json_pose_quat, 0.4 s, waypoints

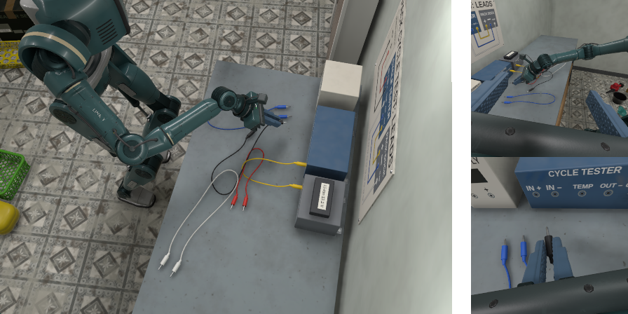R 650 -104 888, 74 21 -64, 28 -96 1, 11. L 372 218 1183, 26 -94 -22, -96 -22 -20, 110. Base. Camera 711 -874 2043, -12 47 -88, 97 23 -1
{"right": {"position": [0.650, -0.104, 0.888], "rotation": [0.055, -0.895, -0.129, -0.423], "gripper": 0.011}, "left": {"position": [0.372, 0.218, 1.183], "rotation": [0.327, 0.570, -0.532, 0.534], "gripper": 0.110}, "base": [0.000, 0.000, 0.000]}

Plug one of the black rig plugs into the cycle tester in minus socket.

{"right": {"position": [0.681, -0.094, 0.880], "rotation": [-0.003, -0.904, -0.002, -0.428], "gripper": 0.000}}
